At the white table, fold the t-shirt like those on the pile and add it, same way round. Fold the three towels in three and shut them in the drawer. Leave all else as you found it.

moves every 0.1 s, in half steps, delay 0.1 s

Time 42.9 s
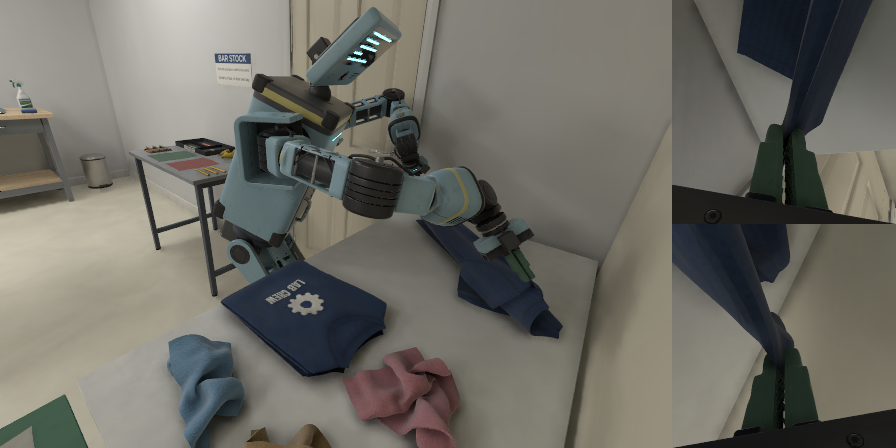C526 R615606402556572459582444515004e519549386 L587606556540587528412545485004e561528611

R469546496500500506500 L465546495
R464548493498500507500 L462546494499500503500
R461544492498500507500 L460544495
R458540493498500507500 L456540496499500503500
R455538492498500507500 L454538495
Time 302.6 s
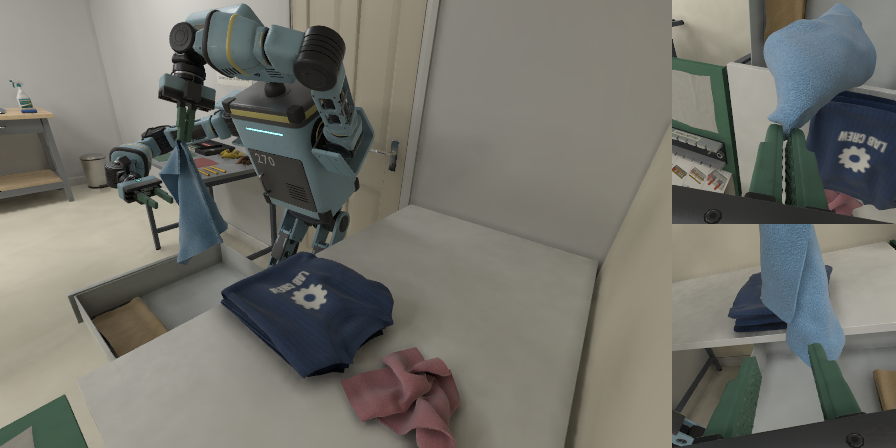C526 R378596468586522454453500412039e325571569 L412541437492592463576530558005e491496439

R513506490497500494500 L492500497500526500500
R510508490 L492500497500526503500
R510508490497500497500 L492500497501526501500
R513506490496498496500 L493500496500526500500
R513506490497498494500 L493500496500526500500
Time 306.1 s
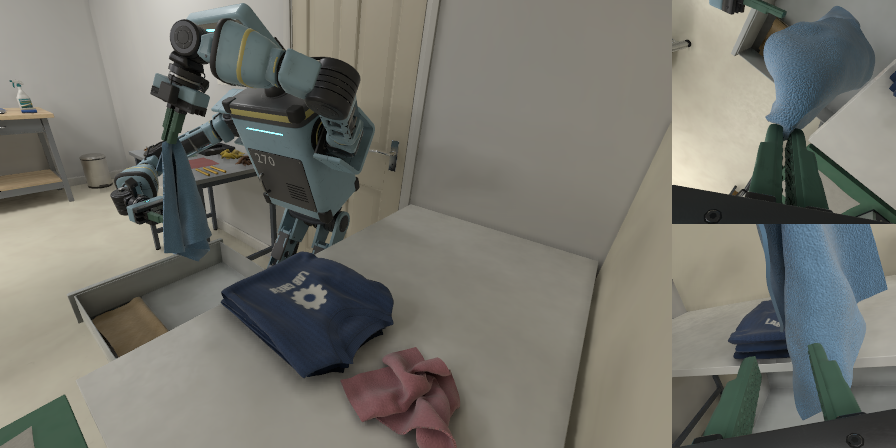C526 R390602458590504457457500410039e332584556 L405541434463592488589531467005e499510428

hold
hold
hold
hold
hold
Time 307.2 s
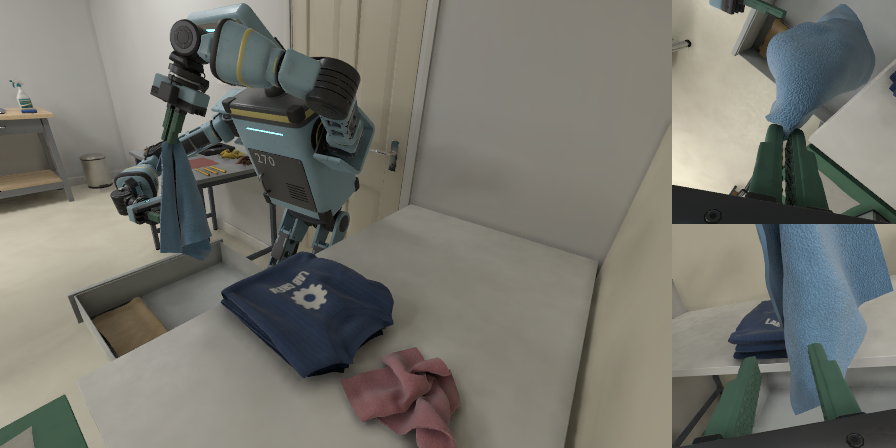C526 R390602458590504457457500410039e332584556 L405541434463592488589531467005e499510428

R493498498510490485500 L500472503
R494498500513486482500 L501468501
R494500497516484482500 L501462501
R497502497518484481500 L501460501e494476514
R497502497516484479500 L501458501
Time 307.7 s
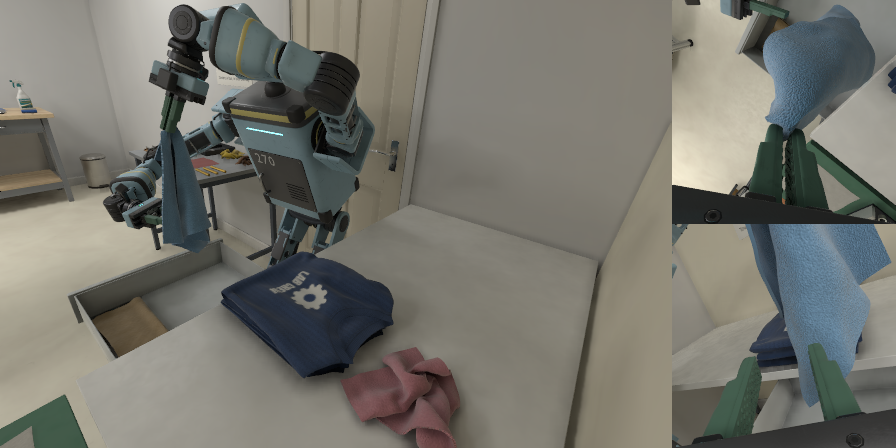C526 R388602458594495467468515407039e334585551 L406534434463592488589531467005e498508429

R499502499516484479500 L501458501
R503502497516484479500 L501458501
R507504496516482479500 L501458501
R513508493518482481500 L500458503
R517508492518484481500 L501458501
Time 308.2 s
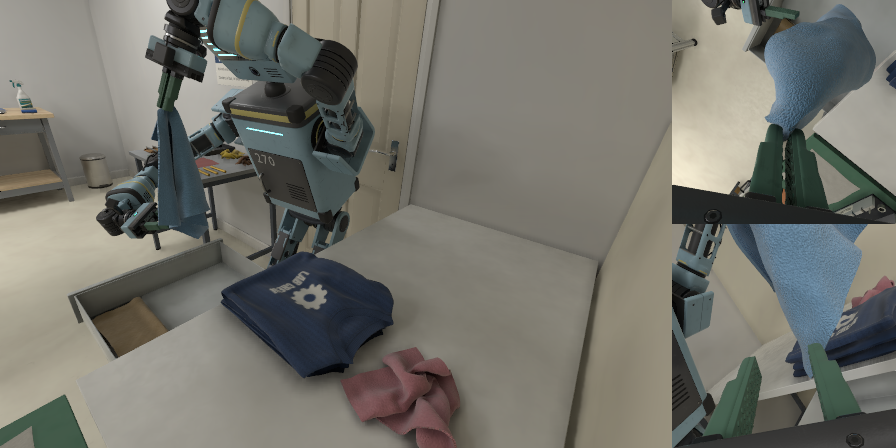C526 R388603457596481480487534407039e340589541 L406522435463592488589531467005e497502433

R523510492516486479500 L501460501
R526512492515486481500 L500464503
R521510494512488486500 L500472500
R516506493507492490500 L500478500
R509504497506496495500
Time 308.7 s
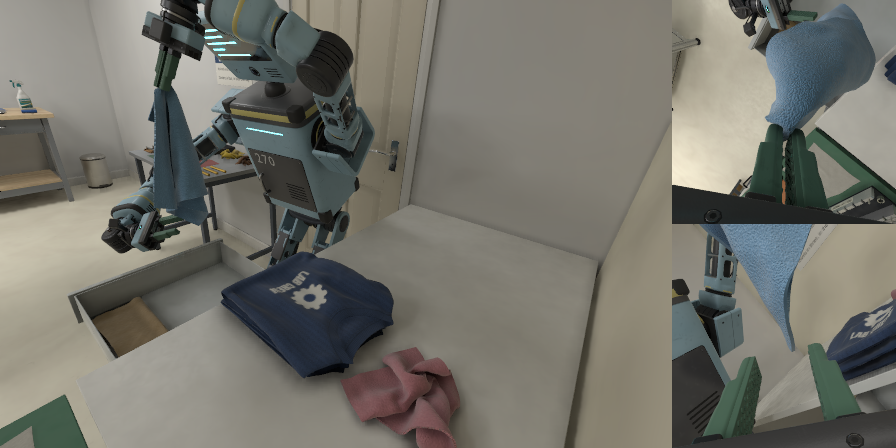C526 R394605455594467489507548412039e349593531 L406512435463592488589531467005e494498436

hold
R500500500500500500500
hold
hold
hold
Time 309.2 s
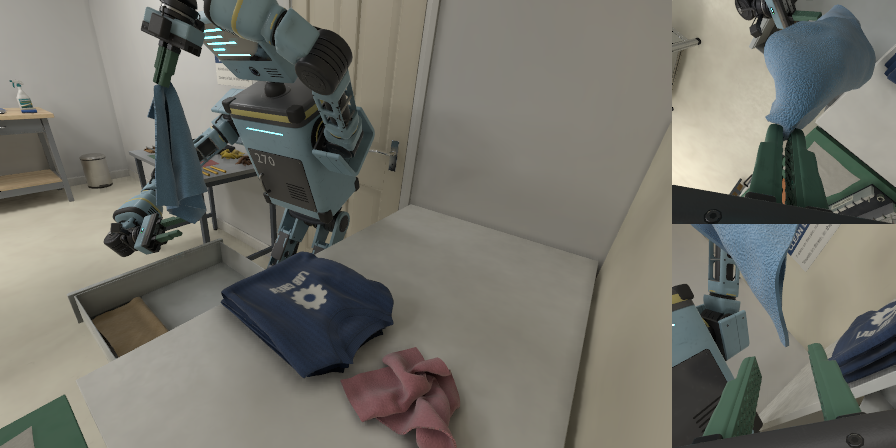C526 R395606454593465490510550414039e351594530 L406511435463592488589531467005e494498437

hold
hold
hold
hold
hold
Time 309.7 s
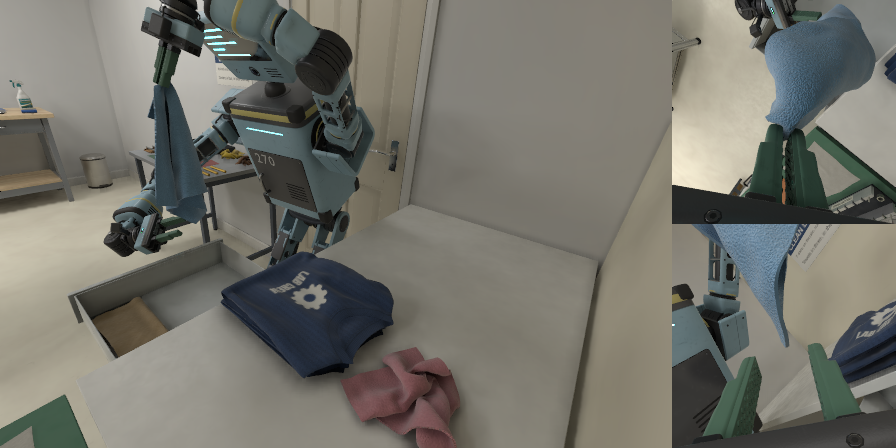C526 R395606454593465490510550414039e351594530 L406511435463592488589531467005e494498437

hold
hold
hold
R507496499
R517492498
R530488497e493496504
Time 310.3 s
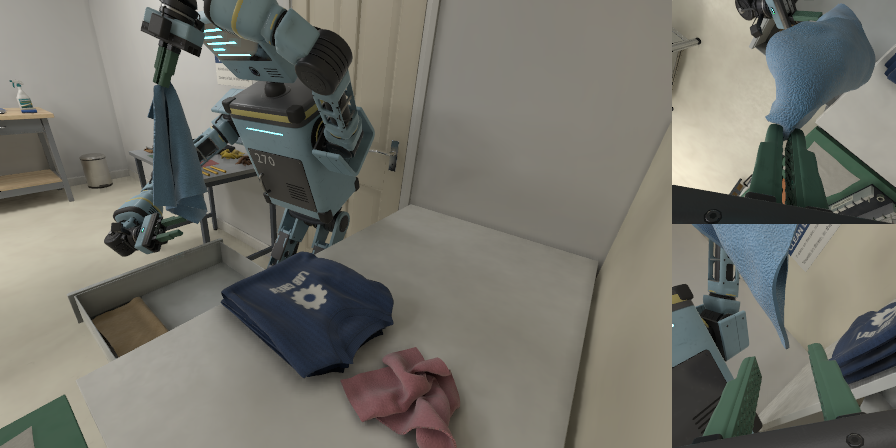C526 R396605454593465490510549414039e351594530 L406511435463592488589531467005e494498437

R538486497500500500497
R541482497 L500498500
R540482495
R533488497
R523492498
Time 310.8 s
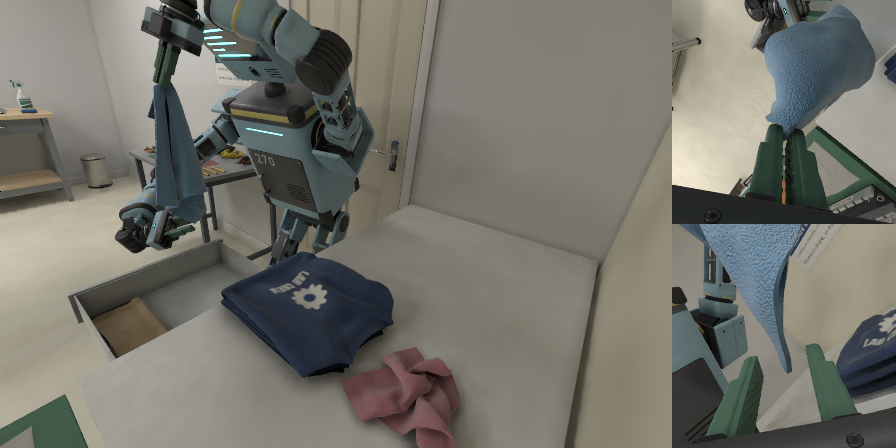C526 R406601453593465490510549414036e350594531 L406511435463592488589531467005e494498437

R511496500
R504498499
R500500500
hold
hold
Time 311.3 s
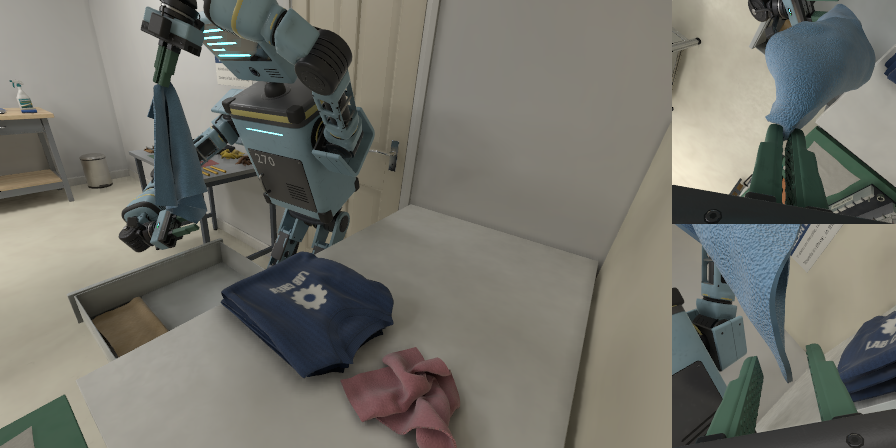C526 R408600453593465490510549414036e350594531 L406511435463592488589531467005e494498437

hold
hold
hold
R503500500500500500484
R504498499500500500473
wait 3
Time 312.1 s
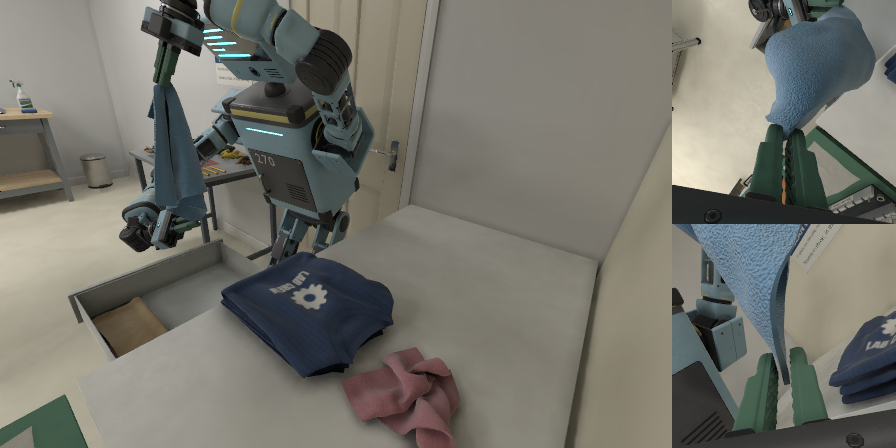C526 R409600453593465490510549414008e350594531 L406511435463592488589531467005e494498437

R500500500500500500495
hold
hold
hold
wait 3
R494496505501500507500 L506508497504498499500
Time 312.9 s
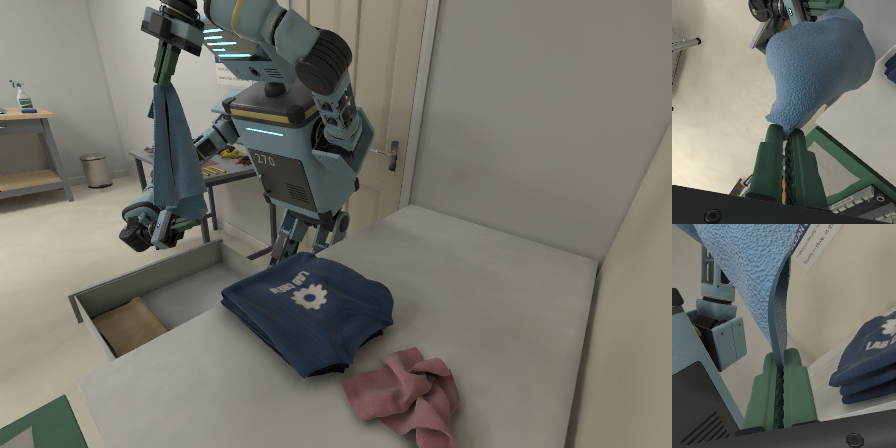C526 R409600453593465490510549414003e350594531 L406511435463592488589531467005e494498437

R486488511501502516500 L512516492510496499500
R477480516502502523500 L516524488517494500500
R474476519503502530500 L517530486521492502500e523520481
R471472519502502534500 L522536485523490501500
R470468520503502535500 L523540484525488501500
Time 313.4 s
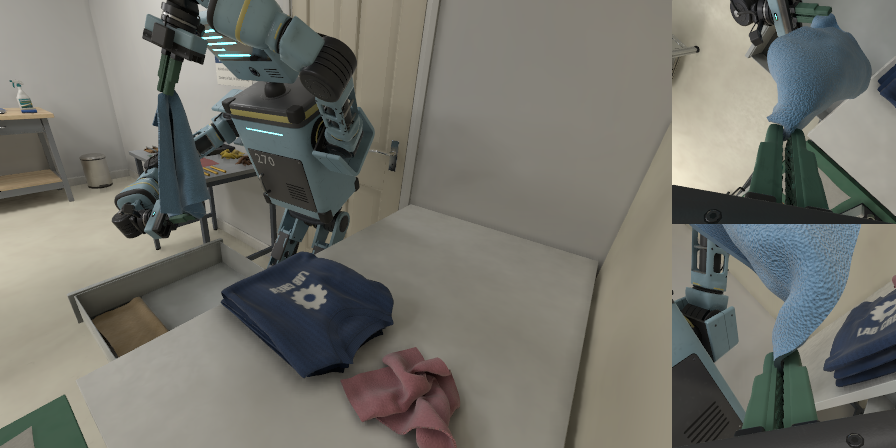C526 R405596456597480489500552414003e341587536 L409516433464593496590534475005e497502433

R470466520505504537500e451424530 L522542485527490499500
R471464519503504538500e457420527 L522542485527490499500
R474462516502502537500e467422523 L520544489525488501500
R476462512503502535500 L521546491527488502500
R477460511505502537500 L520546492528490501500
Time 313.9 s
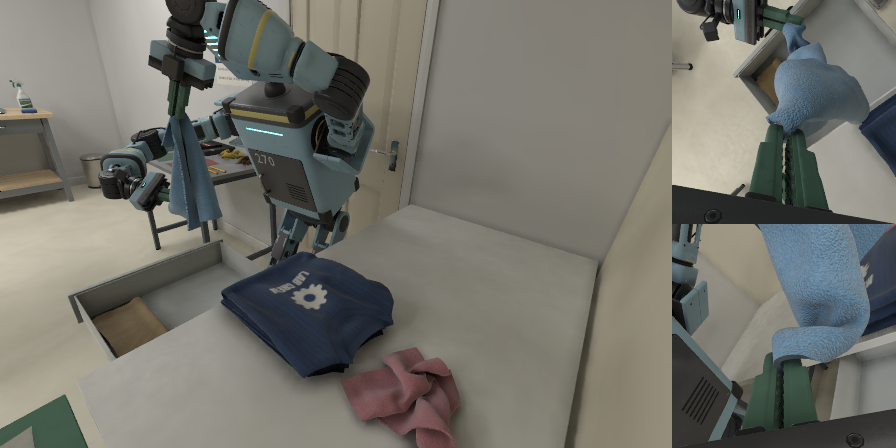C526 R397587461598514486480551416003e329567544 L415527429463592515592538493005e505511427

R477458511505502537500 L519546491527490499500
R477456508502504537500 L517546492525490501500
R477456508503504538500 L517546492525488501500
R480454508505502537500 L516548493525488501500
R481454507505502537500 L514550495525490501500
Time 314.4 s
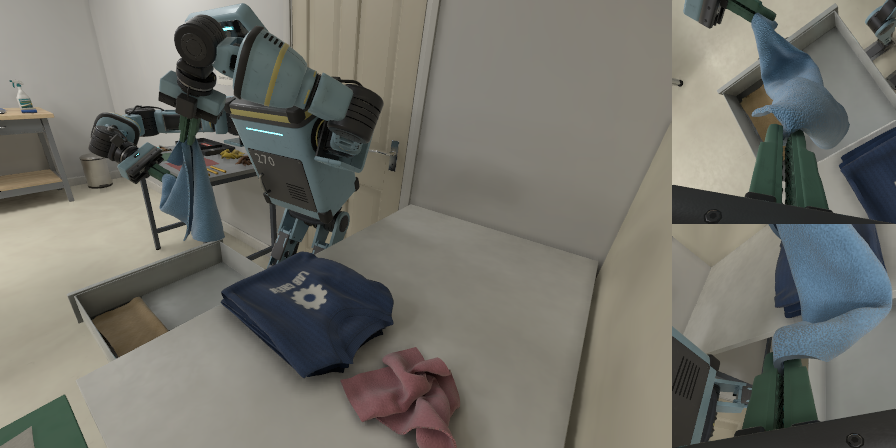C526 R390576464587547484461543419003e326547548 L420540426460585533592538512005e512522422

R484454507503502535500 L513552496525490501500e526534492
R486454505502502537500 L510550499525490501500
R490452501503502538500 L508552500525490501500
R494452500505504537500e526422487 L507554502527490499500
R496452496505504537500 L507554502528490501500
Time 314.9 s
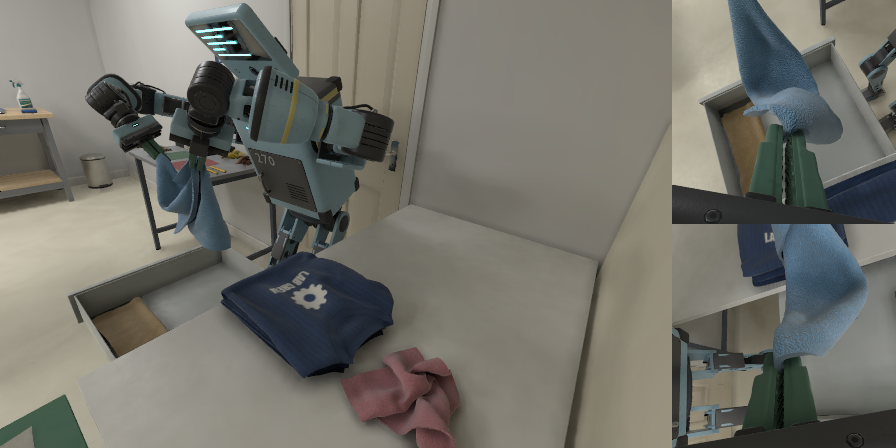C526 R386563465565574484447530421003e328528547 L423554425456575549589534530005e519533420

R499452493502502537500 L507554504527490502500
R499452490502502537500 L507554504525488501500
R500454489505504537500 L504554504525488501500
R502456487505504537500 L503554506525488501500
R503460486502502537500 L503554506525490501500e513532502
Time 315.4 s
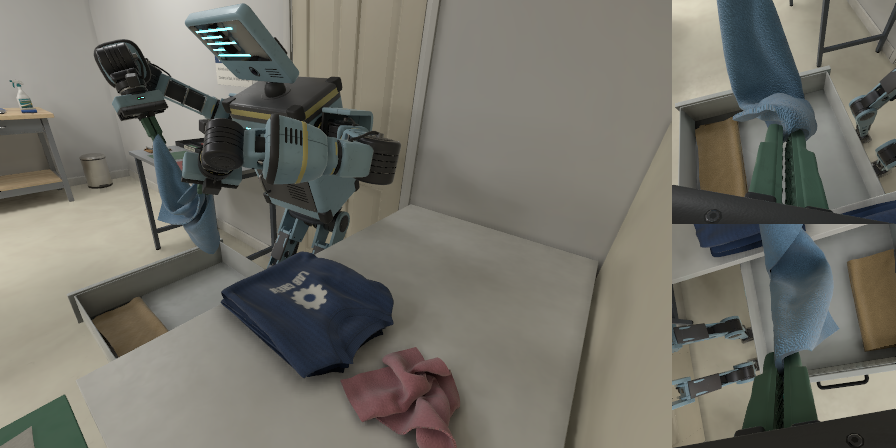C526 R385551463536592486437512423003e338510542 L425568426449561561585525546005e524545420

R503466489502502537500 L503552506525488501500
R503470489505504537500 L500552506524488499500
R507474487505504537500 L497552508525490501500
R509478486502502537500 L495550510525490501535
R510482488502502534500 L494546511524490499500
